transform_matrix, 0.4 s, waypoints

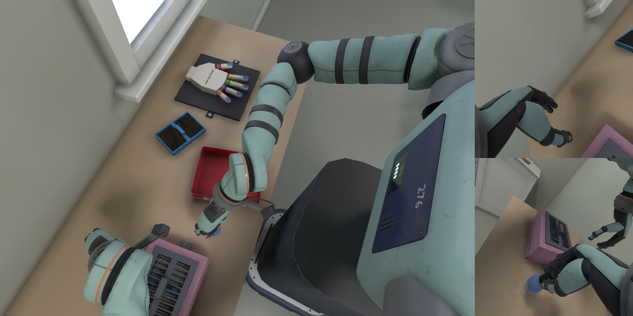R 345 138 892, -1 0 -100, 45 89 0, 9, tips 12 26 105, 21 48 106, 5 48 105. L 492 267 948, 0 -1 -100, -100 1 0, 46, tips 13 -10 105, 17 -69 106, 3 -69 105. Base. Camera 268 227 1513, 15 -40 -90, -90 -44 5
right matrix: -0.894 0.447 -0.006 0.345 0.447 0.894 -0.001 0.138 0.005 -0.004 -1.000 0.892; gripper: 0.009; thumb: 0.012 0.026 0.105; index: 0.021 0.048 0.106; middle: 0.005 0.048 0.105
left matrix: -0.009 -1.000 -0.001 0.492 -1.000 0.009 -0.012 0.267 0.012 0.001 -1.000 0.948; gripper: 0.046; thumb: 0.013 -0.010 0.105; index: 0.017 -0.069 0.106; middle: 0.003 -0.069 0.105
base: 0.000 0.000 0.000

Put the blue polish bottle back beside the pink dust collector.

right matrix: -0.894 0.447 -0.004 0.345 0.447 0.894 0.002 0.139 0.004 0.000 -1.000 0.879; gripper: 0.000; thumb: 0.014 0.042 0.100; index: 0.018 0.038 0.102; middle: 0.005 0.042 0.102
left matrix: -0.009 -1.000 -0.003 0.493 -1.000 0.009 -0.003 0.270 0.003 0.003 -1.000 0.948; middle: 0.003 -0.068 0.105
